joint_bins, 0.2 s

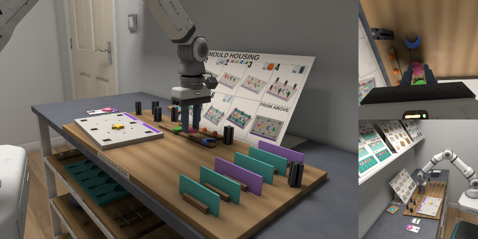R joints -18 38 97 0 45 -85, 597 168 56, 0 0 -100, -98 -22 0, 30. Torso joints 449. Camera 241 -497 305, 41 86 -29, 90 -43 2

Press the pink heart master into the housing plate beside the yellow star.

126 118 133 129 131 177 0 128
